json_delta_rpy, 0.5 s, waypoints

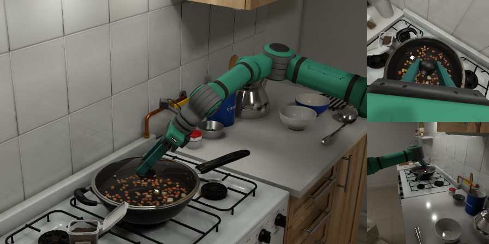R 136 774 170, 17 60 -78, 96 -28 0, 53. Camera -1392 945 983, 90 -17 -40, -17 -98 2

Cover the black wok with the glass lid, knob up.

{"arm": {"position": {"x": -0.4, "y": 0.0, "z": -2.0}, "rotation": {"roll": 0.2, "pitch": -0.2, "yaw": -0.8}, "grip": 0.66}}
